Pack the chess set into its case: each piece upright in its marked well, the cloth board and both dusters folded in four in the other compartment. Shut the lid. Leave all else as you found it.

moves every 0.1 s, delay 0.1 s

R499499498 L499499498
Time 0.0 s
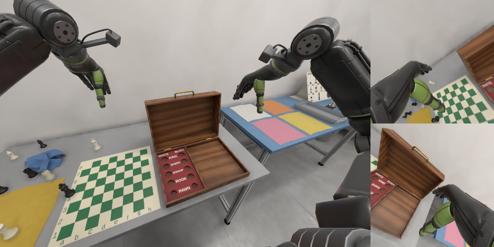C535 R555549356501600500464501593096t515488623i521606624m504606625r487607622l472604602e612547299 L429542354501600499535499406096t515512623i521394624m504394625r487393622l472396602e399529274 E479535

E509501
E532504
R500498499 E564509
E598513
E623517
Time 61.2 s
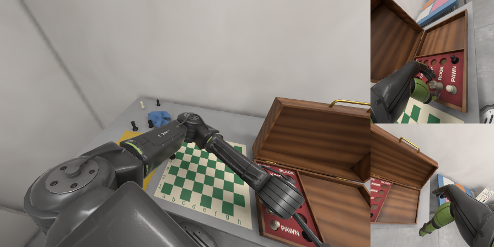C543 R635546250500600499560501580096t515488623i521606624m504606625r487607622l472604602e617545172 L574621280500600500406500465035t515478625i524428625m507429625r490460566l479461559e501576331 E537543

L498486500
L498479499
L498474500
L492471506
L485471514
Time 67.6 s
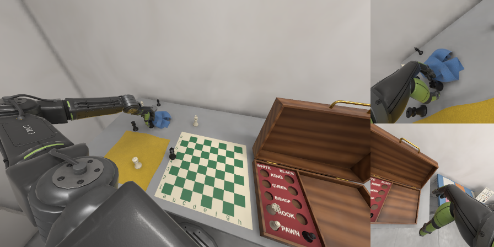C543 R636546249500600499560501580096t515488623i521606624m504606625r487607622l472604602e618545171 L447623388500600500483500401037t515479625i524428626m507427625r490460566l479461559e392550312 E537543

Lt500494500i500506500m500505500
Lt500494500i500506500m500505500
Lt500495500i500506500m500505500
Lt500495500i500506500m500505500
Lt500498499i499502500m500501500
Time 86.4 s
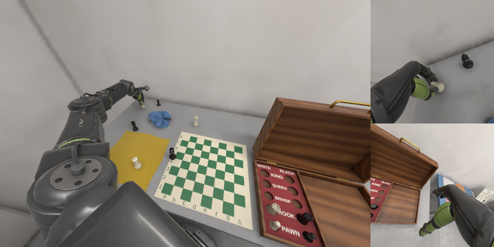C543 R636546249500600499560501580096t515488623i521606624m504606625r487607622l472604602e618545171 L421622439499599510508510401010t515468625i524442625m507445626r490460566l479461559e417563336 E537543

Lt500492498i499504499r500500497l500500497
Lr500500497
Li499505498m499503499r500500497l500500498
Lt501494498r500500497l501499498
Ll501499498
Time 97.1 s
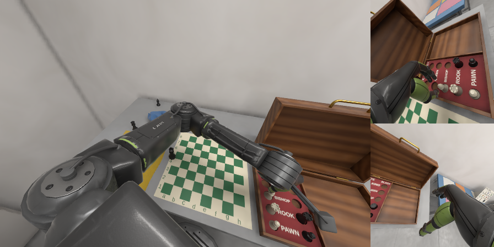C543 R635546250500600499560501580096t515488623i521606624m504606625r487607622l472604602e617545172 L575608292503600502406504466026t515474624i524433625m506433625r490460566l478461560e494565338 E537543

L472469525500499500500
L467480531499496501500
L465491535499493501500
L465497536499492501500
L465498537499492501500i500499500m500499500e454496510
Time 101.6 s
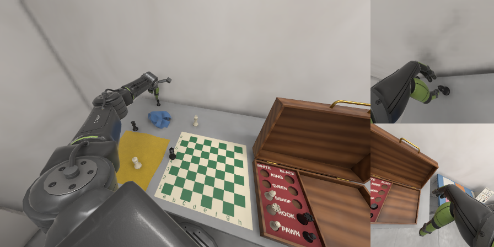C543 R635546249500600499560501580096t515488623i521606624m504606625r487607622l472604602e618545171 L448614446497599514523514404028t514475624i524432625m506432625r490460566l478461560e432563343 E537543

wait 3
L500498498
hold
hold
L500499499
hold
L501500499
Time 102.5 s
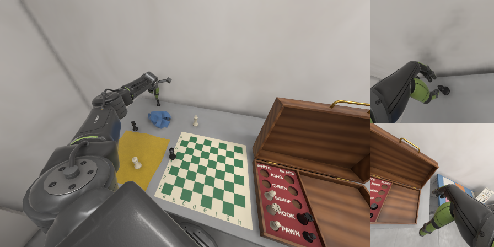C543 R635546249500600499560501580096t515488623i521606624m504606625r487607622l472604602e618545171 L448614446497599514523514404028t514475624i524432625m506432625r490460566l478461560e432563343 E537543

L502503499
L502506498
L501509498
L500511499
L500512499
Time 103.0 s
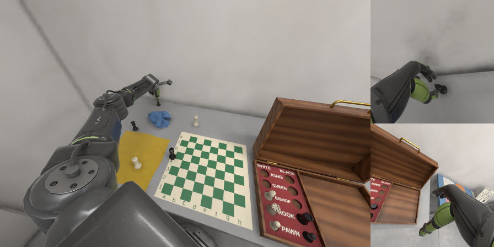C543 R635546249500600499560501580096t515488623i521606624m504606625r487607622l472604602e618545171 L449618446497599513523514404028t514475624i524432625m506432625r490460566l478461560e433565343 E537543

L500511499
L500508499
L500504499
L500501499
hold
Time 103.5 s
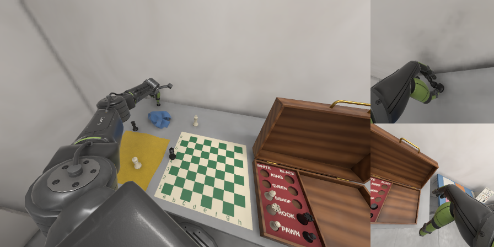C543 R635546249500600499560501580096t515488623i521606624m504606625r487607622l472604602e618545171 L449623446497599514523514404028t514475624i524432625m506432625r490460566l478461560e434567343 E537543

hold
Lt501496500i500505500m500505500
hold
Lt500496500i500505500m500505500
Lt500497500i500505500m500505500
Lt500497500i500505500m500505500
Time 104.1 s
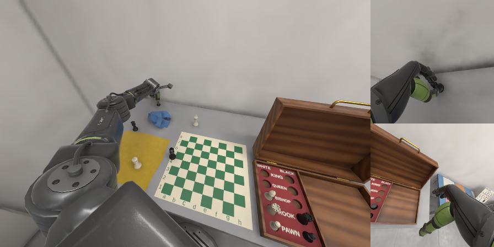C543 R635546249500600499560501580096t515488623i521606624m504606625r487607622l472604602e618545171 L449623446497599514523514404017t515470624i524439626m506439625r490460566l478461560e434567343 E537543

Lt500497500i500506500m500505500
Lt500497500i500506500m500505500
Lt500501500i500506500m500505500
Lt500499500i499504500m500501500
Lt500494499i499502499m500501499r500500499l500500499
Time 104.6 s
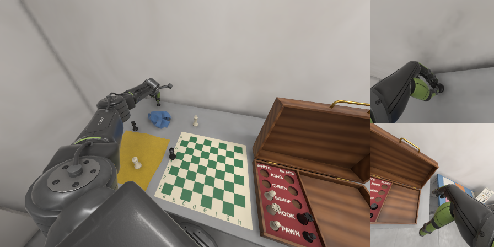C543 R635546249500600499560501580096t515488623i521606624m504606625r487607622l472604602e618545171 L449622446497599514523514404009t515470624i524446626m506445626r490460566l478461560e434567343 E537543

Lt501489497i499502498m500502498r500500497l501500497
Lt501493498i499501498
Lt501495499i499502499r500500497l501499497
Li499503499r500500497
Lr500500497l500499498
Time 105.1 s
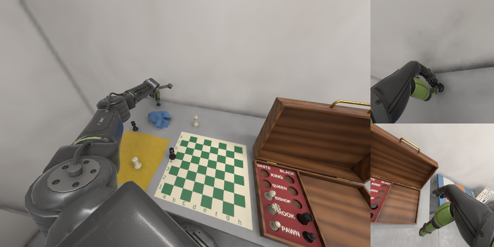C543 R635546249500600499560501580096t515488623i521606624m504606625r487607622l472604602e618545171 L449622446497599514523514404008t515467624i524445625m506444625r490460562l479460556e434567343 E537543

hold
Lr500499498l500499498
L500496499t500495498
L500490499
L499482500t500494498r499499499l500500499
L499475499e495487501
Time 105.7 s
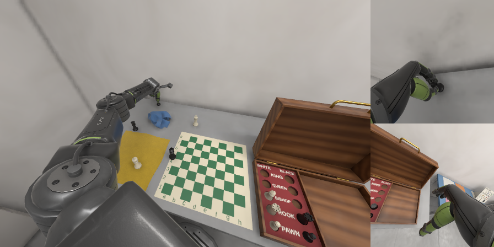C543 R635546249500600499560501580096t515488623i521606624m504606625r487607622l472604602e618545171 L449620446497599513523514404008t515467624i524445625m506444625r490459559l479459553e433565343 E537543

L502472495500502500500r500499498
L506473488500504500500l500499499
L512477477499507500500r500499499
L518481465499510500500t501493498m500504498
L522484458499513500500r500499499
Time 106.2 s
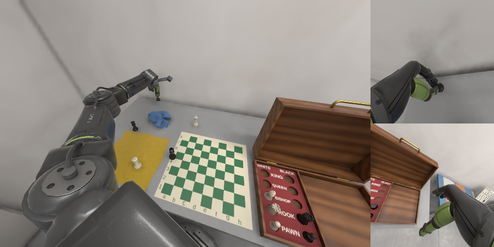C543 R635546249500600499560501580096t515488623i521606624m504606625r487607622l472604602e618545171 L453607439497599513515514402008t515467624i524445625m506444625r490458557l478458552e421559338 E537543

L523485457498514499500
L523485456498514499500l500500499
L523484456498514500500
L523484457498514500500
L524484457497514499500
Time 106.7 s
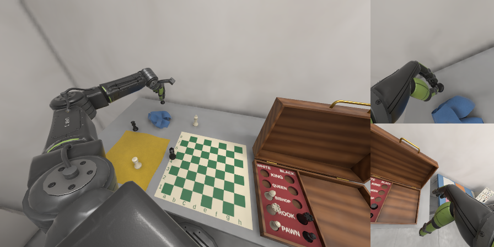C543 R636546249500600499560501580096t515488623i521606624m504606625r487607622l472604602e618545171 L465599416500599512491512401007t515467624i524445625m507444625r490457556l478458551e408556330 E537543

L525488458498514500500
L529493460498513500500
L533498461498513500500
L534498462499513500500
L534498462499513500500
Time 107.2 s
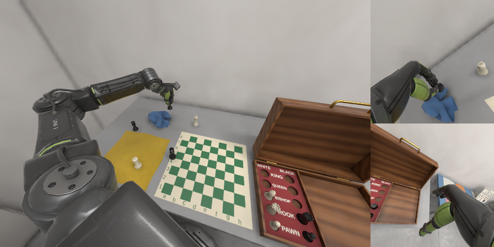C543 R636546249500600499560501580096t515488623i521606624m504606625r487607622l472604602e618545171 L480595395503600509467510406007t515467624i524445625m507444625r490457556l478458551e405555328 E537543

L533499462499513500500
L533499462499513501500e506498507
L533499462499513501500
L533498462499513500500
L533499462498513500500
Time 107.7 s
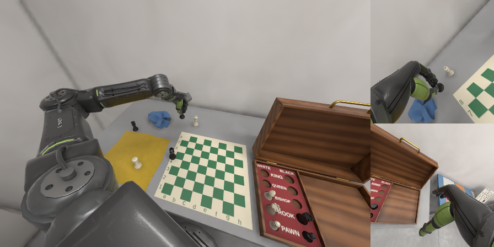C543 R635546249500600499560501580096t515488623i521606624m504606625r487607622l472604602e618545171 L498595374503600507445508417007t515467624i524445625m507444625r490457556l478458551e409555331 E537543

L533498462499513500500
L533498462499513500500
L533498462499513500500
L532498462499513501500e526501515
L532499462499513501500
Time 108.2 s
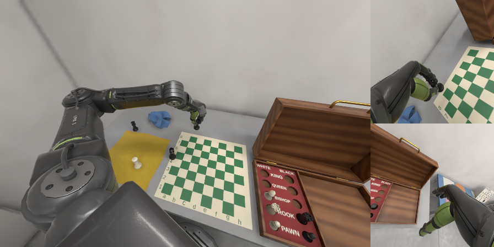C543 R635546249500600499560501580096t515488623i521606624m504606625r487607622l472604602e618545171 L516595354504600505427507432007t515467624i524445625m507444625r490457556l478458551e421557339 E537543

L533499462499513500500
L534499463499512500500
L536498465499509500500
L537499467499507500500e547501512
L538500468500506500500e550500509
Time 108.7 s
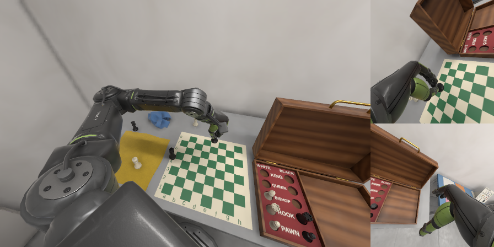C543 R635546249500600499560501580096t515488623i521606624m504606625r487607622l472604602e618545171 L535595334504600502414505449007t515467624i524445625m507444625r490457556l478458551e442559346 E537543

L538500469500505500500e553501505
L539500469500504500500e553502502
L538500470500504500500e552502498
L538499469500504500500e551500495
L538500469500504500500e551499491
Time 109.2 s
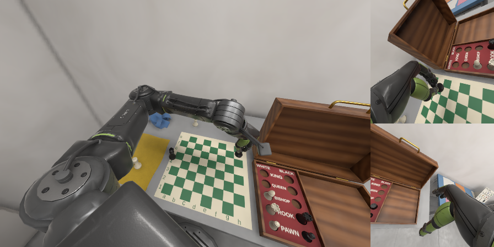C543 R635547249500600499560501580096t515488623i521606624m504606625r487607622l472604602e617545171 L556596317503600502410503456007t515467624i524445625m507444625r490457556l478458551e470560347 E537543

L538500469500505499500e548498488
L538499469500505499500
L539499469499505500500
L537502471500504500500
L533506473
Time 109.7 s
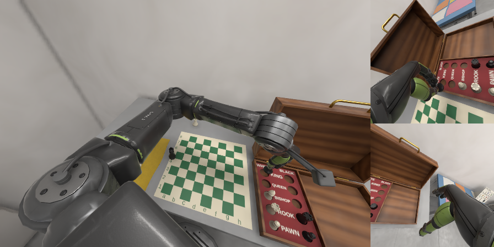C543 R635546249500600499560501580096t515488623i521606624m504606625r487607622l472604602e617545172 L577595301502600501407502464007t515467624i524445625m507444625r490457556l478458551e495559338 E537543

L530510475500501499500
L528512476
L527513478e528503478
L527513478e527498477
L522514482e521498481
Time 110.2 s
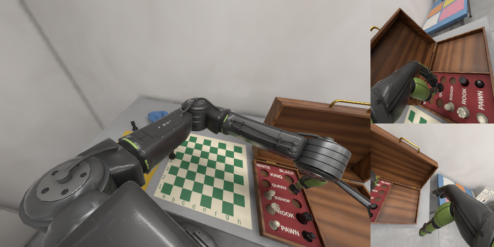C543 R635546249500600499560501580096t515488623i521606624m504606625r487607622l472604602e617545172 L594602288502600501406502466007t515467624i524445625m507444625r490457556l478458551e510561327 E537543

L512517489t499493498i500503499m499503499e512504488
L504520496e504512494
L500520499e501515496
L498518500e501510497
L498515500e500509498
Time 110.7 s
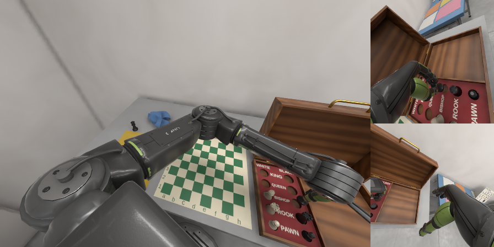C543 R635546250500600499560501580096t515488623i521606624m504606625r487607622l472604602e617545172 L599613284503600501406503466007t514466624i524446625m506444625r490457556l478458551e513565323 E537543

L499508500e501505498
L499503500
hold
Lt501493498m500504498
hold
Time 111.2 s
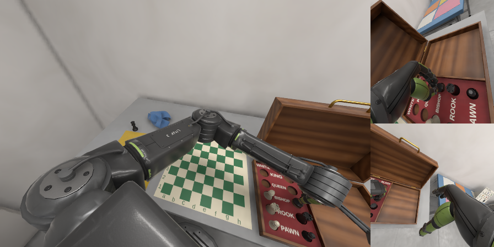C543 R635546250500600499560501580096t515488623i521606624m504606625r487607622l472604602e617545172 L599616284503600501406503466007t514466624i524446625m506444625r490457556l478458551e513567323 E537543

hold
hold
L498499501
hold
hold
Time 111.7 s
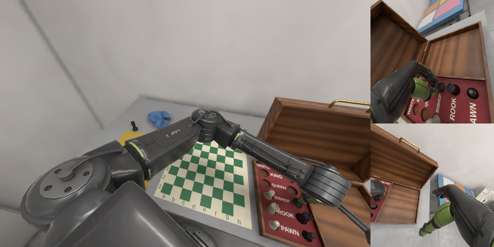C543 R635546250500600499560501580096t515488623i521606624m504606625r487607622l472604602e617545172 L599616284503600501406503466007t514466624i524446625m506444625r490457556l478458551e513567323 E537543

hold
L500501499
L500503499
L501504500
L501504500
hold
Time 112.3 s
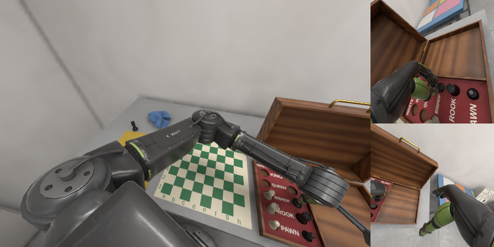C543 R635546250500600499560501580096t515488623i521606624m504606625r487607622l472604602e617545172 L600618284503600501406503465007t514466624i524446625m506444625r490457556l478458551e513568323 E537543

L499500499
Lt502493498m500504499
hold
hold
hold
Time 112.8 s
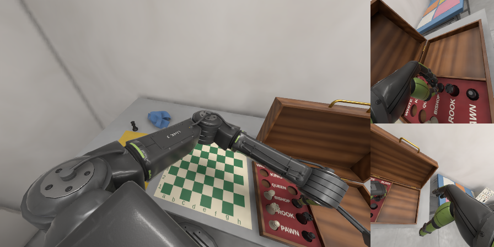C543 R635546250500600499560501580096t515488623i521606624m504606625r487607622l472604602e617545172 L600618284503600501406503466007t515467624i524445625m506444625r490457556l478458551e513568323 E537543

L499500501
L499503501
L498506500
L498505500
L499503500
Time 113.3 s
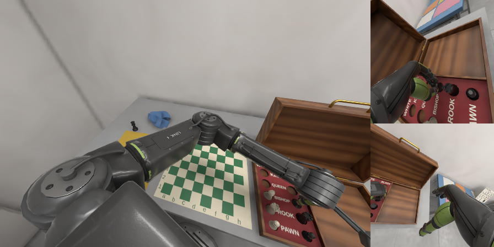C543 R635546250500600499560501580096t515488623i521606624m504606625r487607622l472604602e617545172 L600621284503600501406503466007t516467624i524445625m506444625r490457556l478458551e513569322 E537543

hold
hold
hold
Lt500496499i499502499m500502499
Lt499500500i500500501m500500501
Lt500502500i500498500m500498500
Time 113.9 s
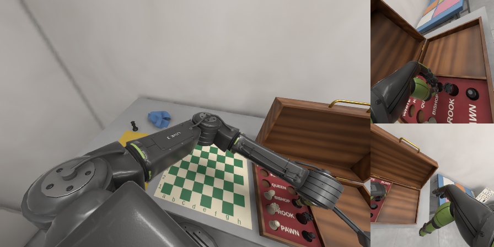C543 R635546250500600499560501580096t515488623i521606624m504606625r487607622l472604602e617545172 L600621284503600501406503466007t516467624i524445625m506445625r490457556l478458551e513569322 E537543

Lt500504500i500495500m500495500
Lt500508500i501486500m500488500r500501502l500501501
Lt500508500i500489500r500500504l501503503
Lt500505500m500494500r500502505l500501504
Lt500498501i499499500m500499500r500501503l501501503
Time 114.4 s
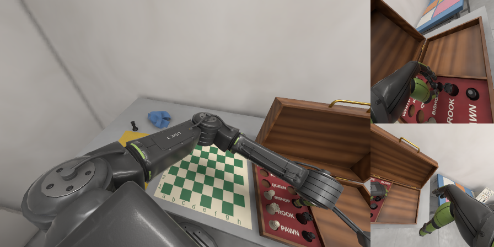C543 R635546250500600499560501580096t515488623i521606624m504606625r487607622l472604602e617545172 L600621284503600501406503466028t515476624i524433625m506433625r490458559l478460553e513570322 E537543

Lr500503504l500499504
Lt500497500l501501504
Lr500501503l500501504
Ll500500502
Lr500499501l500500501
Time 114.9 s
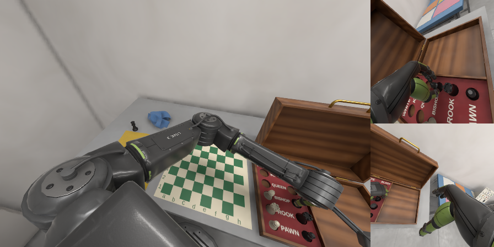C543 R635546250500600499560501580096t515488623i521606624m504606625r487607622l472604602e617545172 L600621284503600501406503466025t516473624i524433625m506433625r490461565l478461559e513570322 E537543

L498496500r500499501
L498490500
L499482500
L499475500
L497471501
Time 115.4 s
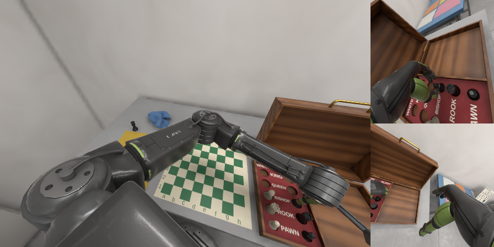C543 R635546250500600499560501580096t515488623i521606624m504606625r487607622l472604602e617545172 L600614284503600501406503466025t516473624i524433625m506433625r490460566l478461560e513566323 E537543

L492471503e498482506
L484470510
L473471518
L465473524
L461477527500499501500
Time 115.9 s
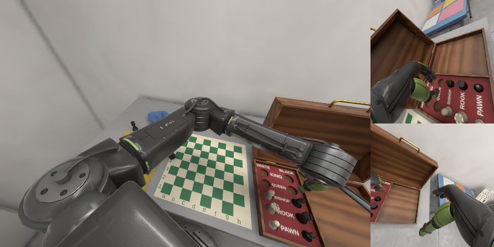C543 R635546250500600499560501580096t515488623i521606624m504606625r487607622l472604602e617545172 L589599291504600501406504466025t516473624i524433625m506433625r490460566l478461560e505558332 E537543

L460484527t499501500i500499500m500499500
L459491528500498501500e462495522
L458497530500497501500t500502500i500499500m500498500e456497522
L458499531499497501500i500499500e454499519
L457499531499497501500t500502500i500498500
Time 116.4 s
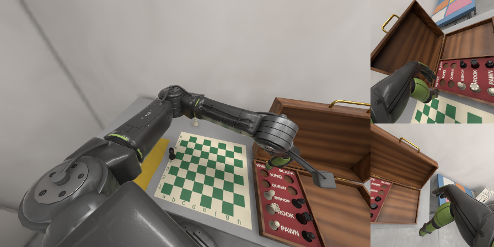C543 R635546249500600499560501580096t515488623i521606624m504606625r487607622l472604602e617545172 L568596307503600501408503462028t515475624i524432626m506431625r490460566l478461560e482557344 E537543

L457498531500497501500m500499500
L458498530500497501500t500502500m500498500
L458499530499497501500i500499500
L458498530500497501500t500502500i500499500
L457499530500497501500i500499500m500499500e446496498
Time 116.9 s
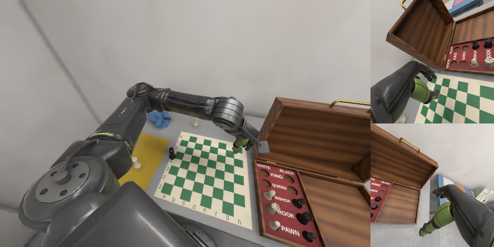C543 R635546249500600499560501580096t515488623i521606624m504606625r487607622l472604602e617545172 L546595323501600500410502456033t515477624i524430626m506429625r490460566l478461560e455557348 E537543

L458498530500497501500i500498500m500499500
L458498531500497501500t500501500m500499500
L457499530499497501500t500501500m500499500
L456499528499495501500
L455499526500494500500
